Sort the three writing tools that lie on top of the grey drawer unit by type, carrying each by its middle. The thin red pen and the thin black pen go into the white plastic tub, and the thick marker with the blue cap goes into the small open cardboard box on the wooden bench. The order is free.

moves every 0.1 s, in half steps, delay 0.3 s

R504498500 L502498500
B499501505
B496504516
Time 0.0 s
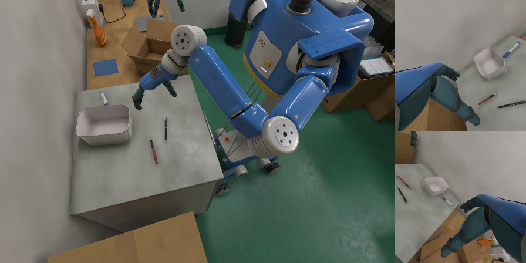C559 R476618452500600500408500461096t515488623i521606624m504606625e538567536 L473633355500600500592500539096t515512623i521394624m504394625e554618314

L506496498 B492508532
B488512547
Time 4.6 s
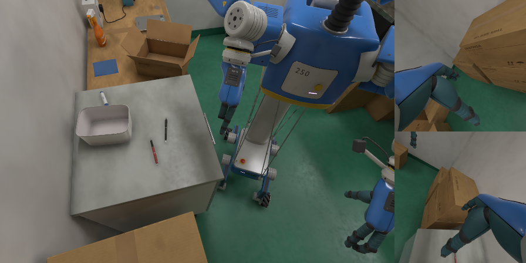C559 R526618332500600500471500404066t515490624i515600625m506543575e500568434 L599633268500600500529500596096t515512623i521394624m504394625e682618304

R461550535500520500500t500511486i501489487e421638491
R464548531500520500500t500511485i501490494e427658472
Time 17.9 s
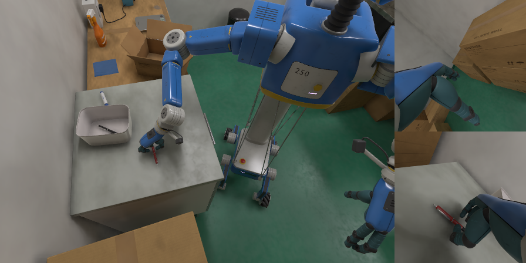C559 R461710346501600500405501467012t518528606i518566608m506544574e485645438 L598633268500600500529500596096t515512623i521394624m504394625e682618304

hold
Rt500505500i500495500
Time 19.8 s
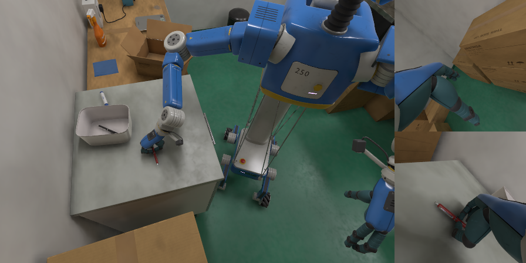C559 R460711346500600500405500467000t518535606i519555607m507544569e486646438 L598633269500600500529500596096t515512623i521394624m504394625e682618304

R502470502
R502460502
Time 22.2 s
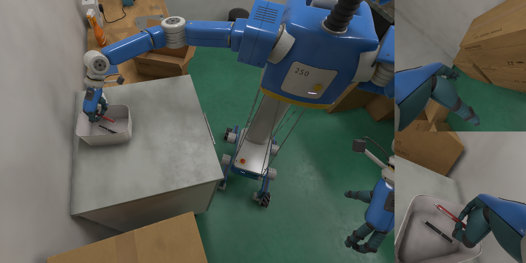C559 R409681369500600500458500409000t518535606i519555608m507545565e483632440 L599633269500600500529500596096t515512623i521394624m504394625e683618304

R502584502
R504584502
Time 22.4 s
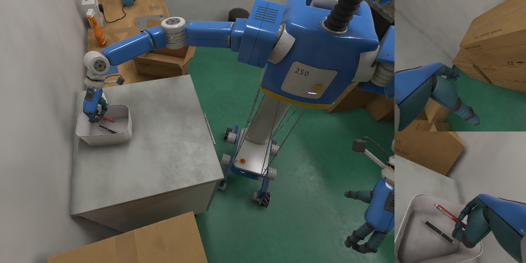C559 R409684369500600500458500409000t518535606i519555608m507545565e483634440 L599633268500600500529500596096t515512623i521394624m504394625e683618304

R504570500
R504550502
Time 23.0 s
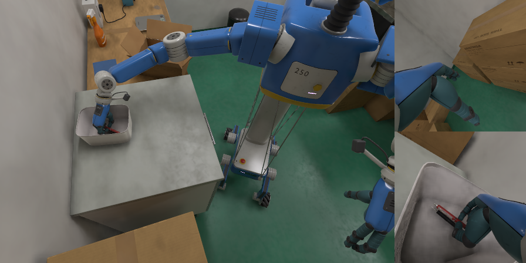C559 R409707369500600500458500409000t518535606i519555608m507545565e485646435 L598633268500600500529500596096t515512623i521394624m504394625e682618304

hold
hold
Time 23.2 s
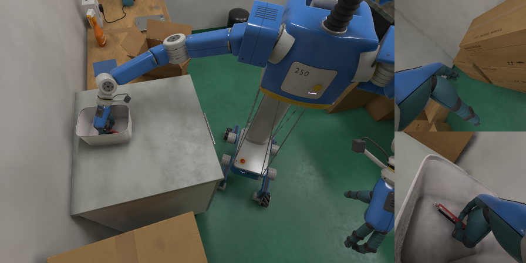C559 R408708369500600500458500409000t518535606i519555608m507545565e485646435 L598633268500600500529500596096t515512623i521394624m504394625e682618304

R502494502i500497498
R502492502t500501500i500499500
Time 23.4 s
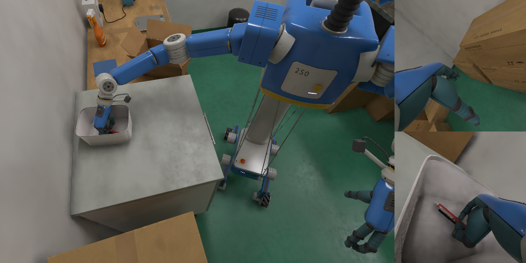C559 R409708369500600500458500409000t518535606i519555608m507545565e485646435 L599633269500600500529500596096t515512623i521394624m504394625e682618304

R502488502t500499500i500501500
R502484502t500496500i500503500
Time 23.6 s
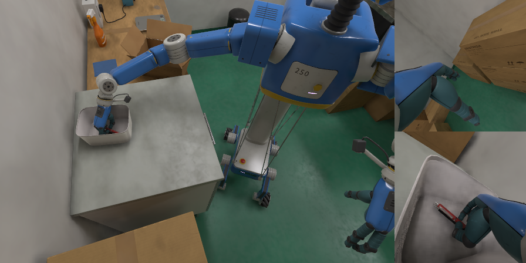C559 R409708369500600500458500409000t518535606i519555608m507545565e485646435 L599633268500600500529500596096t515512623i521394624m504394625e682618304

R502478502t500495500i500505499
R502468502t499490501i498514500m500499504e494478504
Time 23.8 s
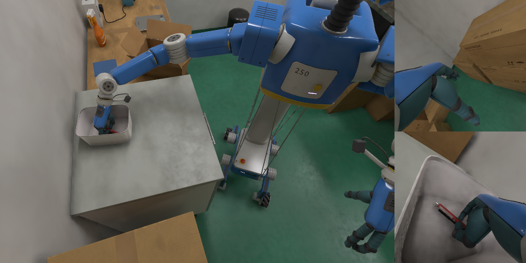C559 R409707369500600500458500409000t518535606i519555608m507545565e485646435 L598633268500600500529500596096t515512623i521394624m504394625e682618304

R502450504500502500500m500499507
R501436508500504500500m500499507
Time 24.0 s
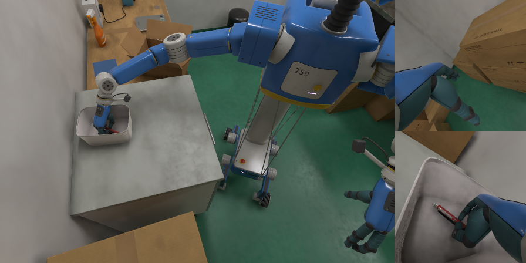C559 R409706369500600500458500409003t518532606i519557608m507545565e485645436 L598633268500600500529500596096t515512623i521394624m504394625e682618304

R494418527500516500500t500498500m500500505
R486408549500526500500
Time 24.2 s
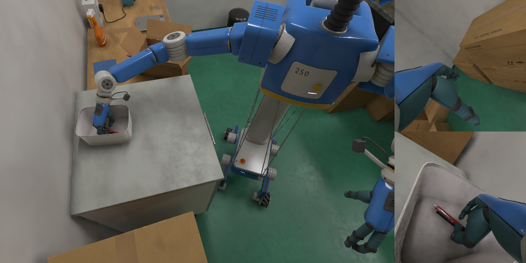C559 R408702369500600500458500409013t517527607i518565608m507544567e484641437 L598633268500600500529500596096t515512623i521394624m504394625e682618304

R480418572500532500500m500500502
R473440591500534500500
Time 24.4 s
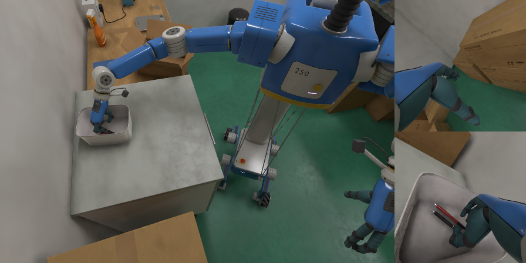C559 R408696370500600500456500410018t517524607i517570608m507543572e484637441 L598633268500600500529500596096t515512623i521394624m504394625e682618304

R468470601500536500500
R466494603500536500500
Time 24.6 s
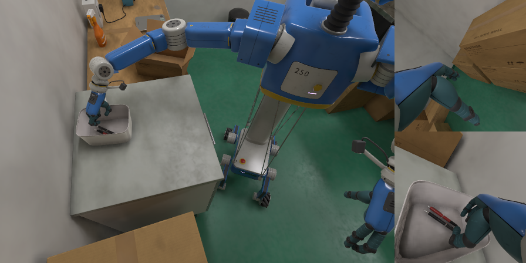C559 R406686376500600500446500416018t517523607i517570608m507544573e485630446 L598633268500600500529500596096t515512623i521394624m504394625e682618304

R466524601500534500500
R469548591500534500500
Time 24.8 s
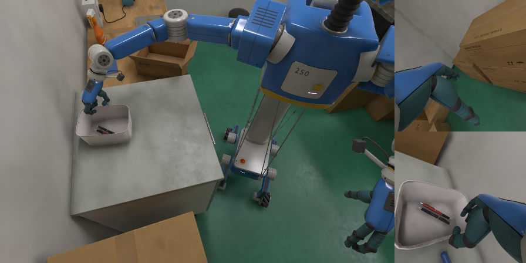C559 R403681386500600500436500423018t517523607i517570608m507543574e486627451 L599633269500600500529500596096t515512623i521394624m504394625e683618304

R478572570500534500500e504524506
R486584549502530500500e504528496
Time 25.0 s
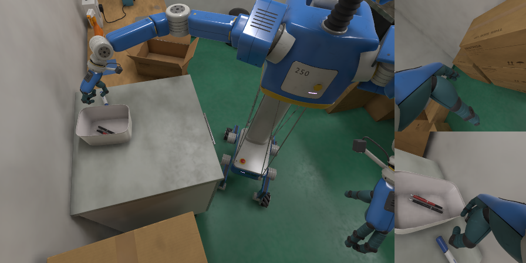C559 R398683399500600500424500434018t517523607i517570608m507543574e488627455 L599633269500600500529500596096t515512623i521394624m504394625e683618304

R494572527500520502500
R501552510500510502500
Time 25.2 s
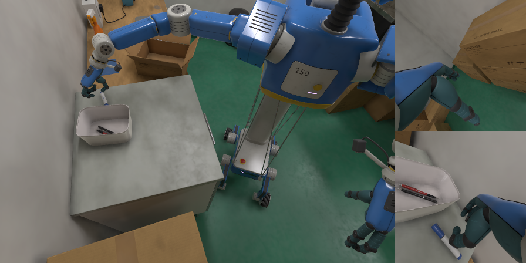C559 R396688406500600500418500442018t517523607i517570608m507543574e488630456 L599633269500600500529500596096t515512623i521394624m504394625e682618304

R502526502
R504506500
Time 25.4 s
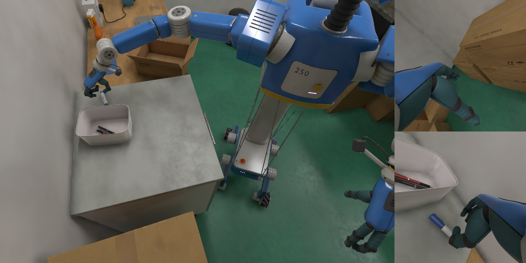C559 R394699410500600500412500452018t517523607i517570608m507543574e489633455 L598633269500600500529500596096t515512623i521394624m504394625e682618304

hold
hold
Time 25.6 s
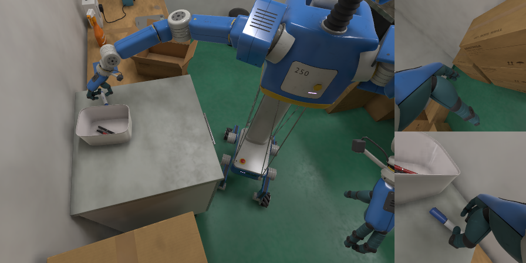C559 R394703411500600500412500453018t517523607i517570608m507543574e489635455 L598633268500600500529500596096t515512623i521394624m504394625e683618304

R502494502
hold
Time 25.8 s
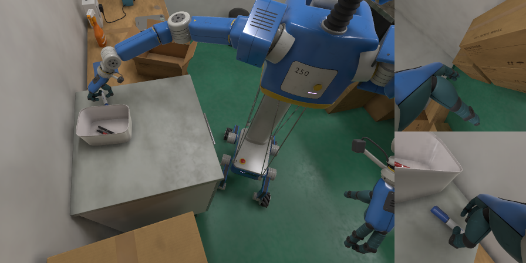C559 R394703411500600500412500453018t517523607i517570608m507543574e489635455 L598633268500600500529500596096t515512623i521394624m504394625e683618304

R502504502
R502520502500502500500
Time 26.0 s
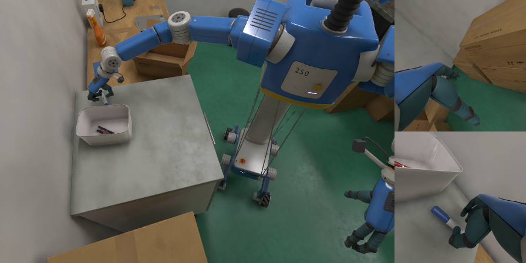C559 R394703411500600500412500453018t517523607i517570608m507543574e489635455 L598633268500600500529500596096t515512623i521394624m504394625e683618304

R500530502
R500530502
R502524500
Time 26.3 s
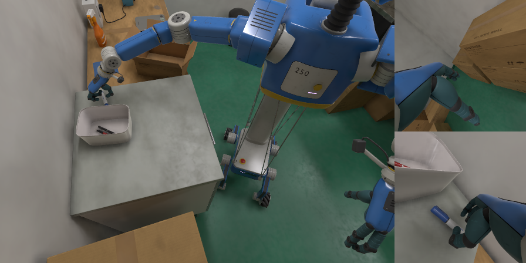C559 R394705411500600500412500453018t517523607i517570608m507543574e489637454 L599633268500600500529500596096t515512623i521394624m504394625e683618304

R504514500
R504504502
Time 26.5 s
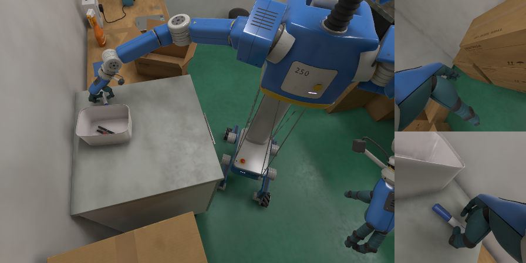C559 R394708411500600500411500454018t517523607i517570608m507543574e489639452 L599633268500600500529500596096t515512623i521394624m504394625e683618304

hold
hold
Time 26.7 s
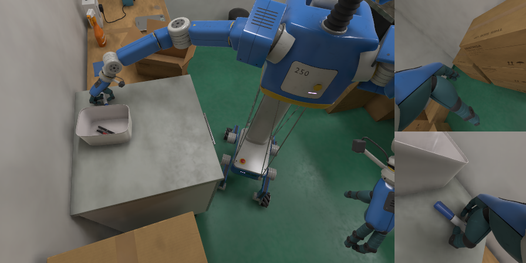C559 R393711410500600500411500454018t517523607i517570608m507543574e489641451 L598633268500600500529500596096t515512623i521394624m504394625e683618304

R502498502
hold
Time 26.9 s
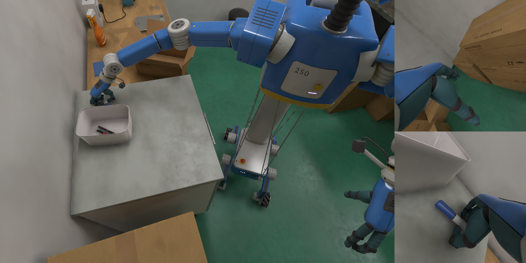C559 R394711411500600500411500454018t517523607i517570608m507543574e489641451 L599633268500600500529500596096t515512623i521394624m504394625e683618304

hold
Rt501505499i501495500
hold
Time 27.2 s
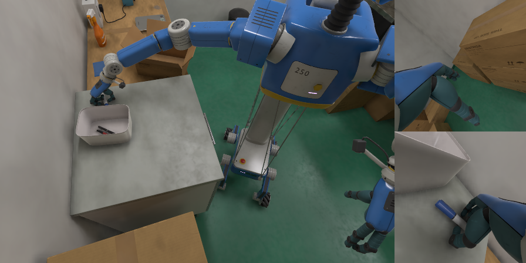C559 R393711411500600500411500454018t517523607i517570607m507543574e489641451 L599633268500600500529500596096t515512623i521394624m504394625e683618304

Rt500504500i500495500
Rt500502500i500496500
Rt500502500i500496500
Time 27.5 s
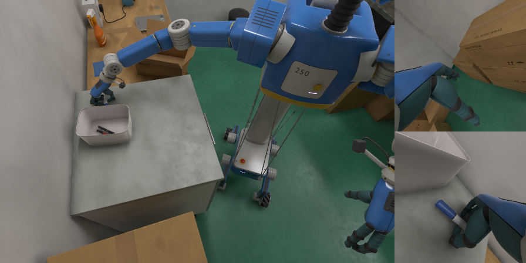C559 R393711411500600500411500454015t517526606i517567607m507543574e489641451 L599633268500600500529500596096t515512623i521394624m504394625e682618304

Rt500502500i500496501
Rt500503500i500496501
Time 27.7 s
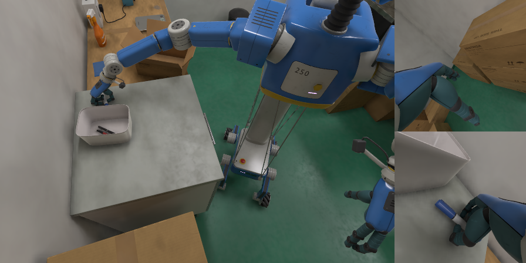C559 R393711411500600500411500454011t517528606i518564607m507543574e489641451 L598633268500600500529500596096t515512623i521394624m504394625e682618304

Rt500498500i501495500
Rt500499500i500499500
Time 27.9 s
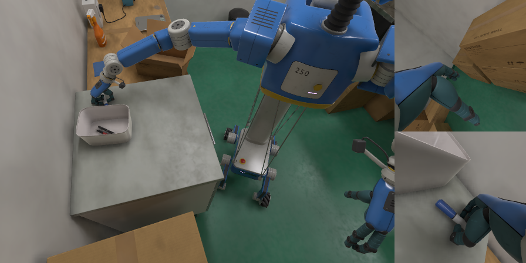C559 R393711411500600500411500454009t518529606i518562607m507543574e489641451 L598633268500600500529500596096t515512623i521394624m504394625e682618304

Rt500502499i500499499m500500499
Rt500505498i500499498m500500497
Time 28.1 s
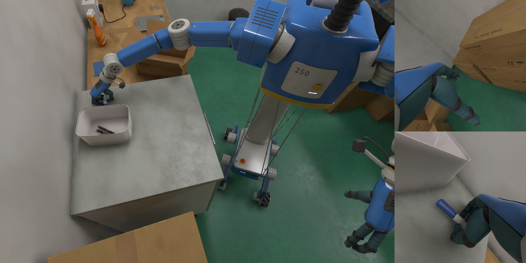C559 R393711411500600500411500454006t517530606i518560608m507543574e489641451 L599633268500600500529500596096t515512623i521394624m504394625e682618304

Ri500498499
Ri501497499m500500497
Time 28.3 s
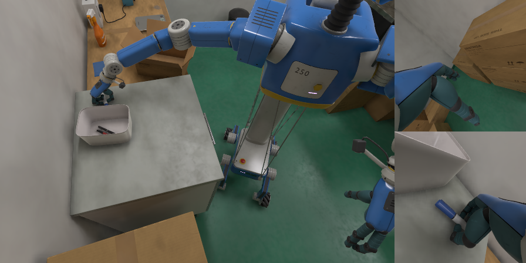C559 R393711411500600500411500454007t517529606i518559608m507543574e489641451 L599633268500600500529500596096t515512623i521394624m504394625e682618304

Rm500500497
Rm500500497
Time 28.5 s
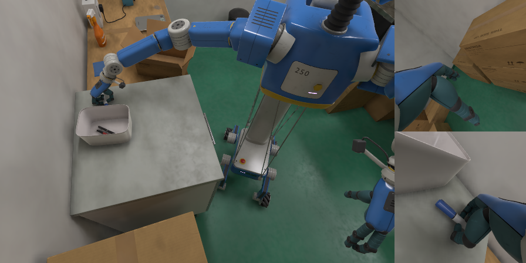C559 R394711411500600500411500454005t517532606i518559607m507543572e489641451 L599633268500600500529500596096t515512623i521394624m504394625e682618304

Rm500500497
hold
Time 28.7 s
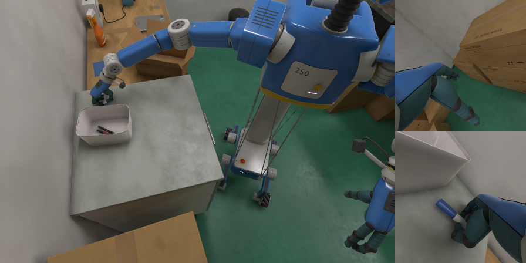C559 R394711411500600500411500454004t517532606i518560607m507544571e489641451 L599633268500600500529500596096t515512623i521394624m504394625e682618304

R504492502t501502500m500500497
R504486502
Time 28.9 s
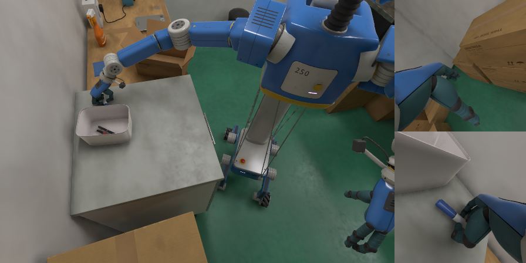C559 R393711411500600500411500454004t517532606i519559607m507544568e489641451 L598633269500600500529500596096t515512623i521394624m504394625e682618304

R504474502
R506464503m500501499
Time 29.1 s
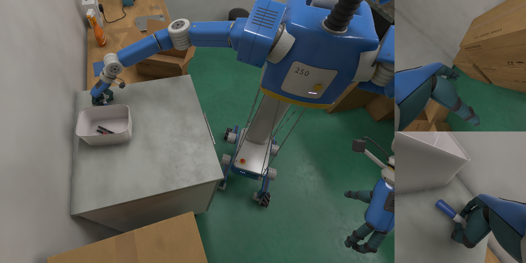C559 R394711411500600500411500454004t518532606i519560608m507544567e489641452 L598633268500600500529500596096t515512623i521394624m504394625e682618304

R515452515500494500500
R529440530500486500500
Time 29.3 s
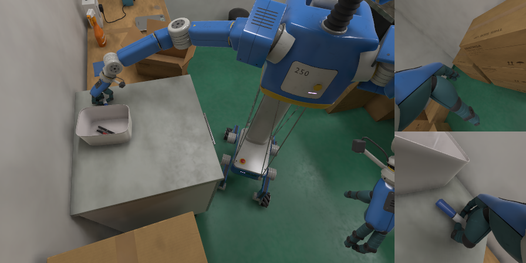C559 R394709411500600500411500454004t518532607i519560608m507544565e489639452 L598633268500600500529500596096t515512623i521394624m504394625e682618304

R546434548500476500500
R561436563500464500500
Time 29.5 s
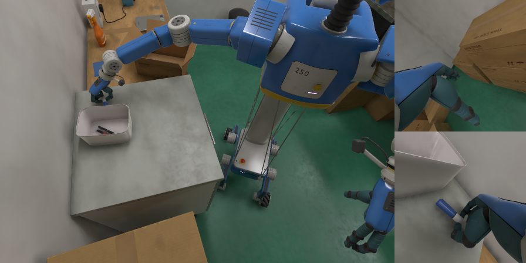C559 R395705412500600500412500452005t518532607i519560608m507544565e489636455 L598633268500600500529500596096t515512623i521394624m504394625e682618304

R572442574498456498500
R575448580498452498500
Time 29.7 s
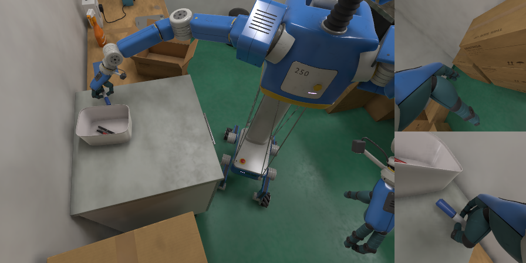C559 R399698416500600500416500445005t518532607i519560608m507545565e492632463 L598633268500600500529500596096t515512623i521394624m504394625e683618304

R577456582500452500500
R577464582500452500500e554532548
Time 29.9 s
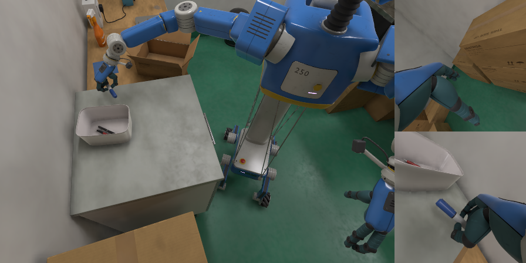C559 R408691426500600500429500430005t518532607i519560608m507545565e498631471 L599633269500600500529500596096t515512623i521394624m504394625e683618304

R579470584500452498500e551556532
R581476586498452498500e546552524
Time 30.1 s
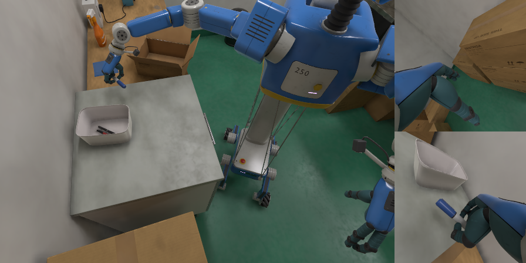C559 R413688432499600500438500421005t518532607i519560608m507545565e504631478 L599633269500600500529500596096t515512623i521394624m504394625e683618304

R583482585500452498500e544540520
R583486585500452498500e534526517
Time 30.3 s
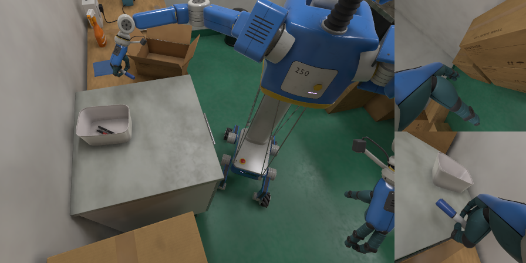C559 R424684443499600500457500410005t518532607i519560608m507545565e510637482 L599633268500600500529500596096t515512623i521394624m504394625e682618304

R581490586500452498500e531522513
R581494586500452498500e529510516
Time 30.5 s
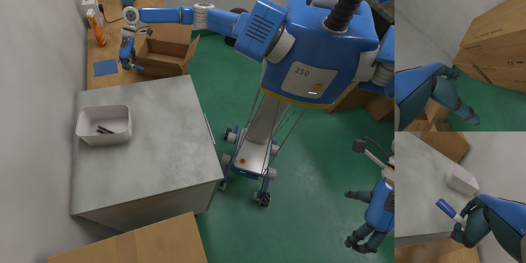C559 R430682449499600500469500405005t518532607i519560608m507545565e515641485 L598633269500600500529500596096t515512623i521394624m504394625e682618304

R583502585500452498500
R583508585500452498500
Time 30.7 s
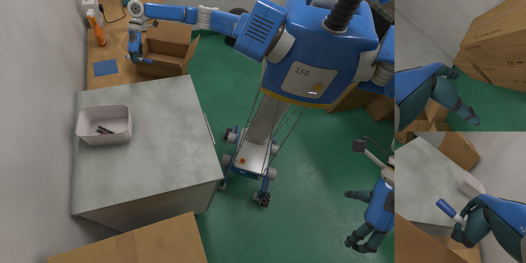C559 R438681458499600500485500401005t518532607i519560608m507545565e519643487 L598633269500600500529500596096t515512623i521394624m504394625e682618304

R581516586500452498500
R581526584500452496500e530480522
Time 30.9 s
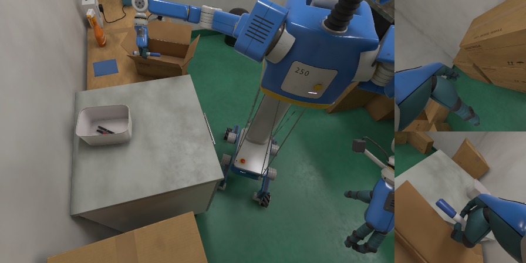C559 R447681467499600500503500400005t518532607i519560608m507545565e523643489 L598633268500600500529500596096t515512623i521394624m504394625e682618304

R575542576500456496500e528484518
R566558567500462498500
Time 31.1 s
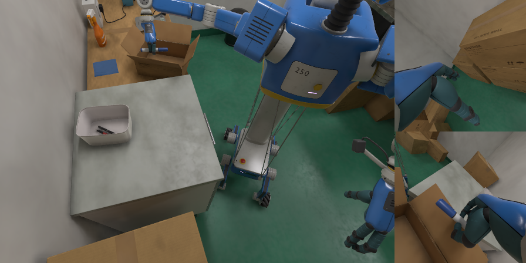C559 R455682476499600500520500402005t518532607i519560608m507545565e526642492 L599633269500600500529500596096t515512623i521394624m504394625e682618304

R548564550500472500500
R526558528502484500500
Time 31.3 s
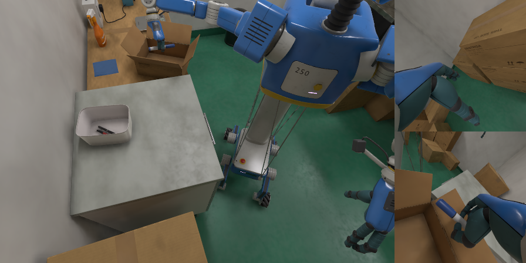C559 R464688486500600500539500408005t518532607i519560608m507545565e530640494 L599633269500600500529500596096t515512623i521394624m504394625e682618304

R511538509
R506516501
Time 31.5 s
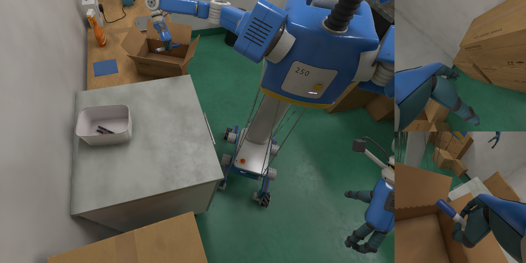C559 R469695491500600499547500412005t518532607i519560608m507545565e532641494 L599633269500600500529500596096t515512623i521394624m504394625e682618304

R504502500500500500500
hold
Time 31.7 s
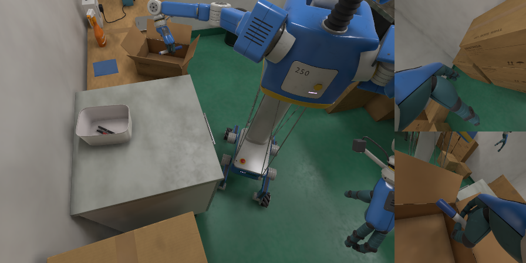C559 R469699491500600500548500413005t518532607i519560608m507545565e532643494 L598633269500600500529500596096t515512623i521394624m504394625e682618304

R502496502
hold
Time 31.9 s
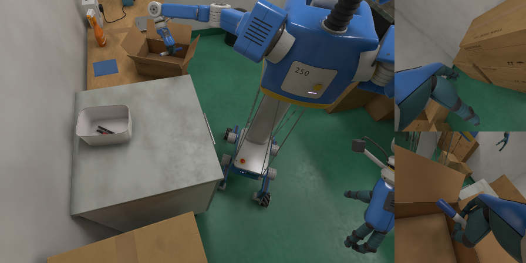C559 R469699491500600500549500413005t518532607i519560608m507545565e532643494 L598633268500600500529500596096t515512623i521394624m504394625e682618304

R502506502
R502524500
